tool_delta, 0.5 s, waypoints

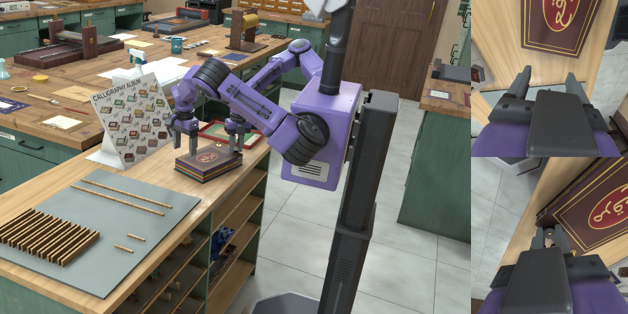R 63 746 1616, 0 100 0, -94 0 -33, 23. L -126 690 1461, 4 100 4, 77 -1 -64, 71. Base. Camera 1614, 4 44 90, 100 -8 0

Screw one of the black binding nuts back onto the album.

R501500501500501644477 L500500500 B500500500
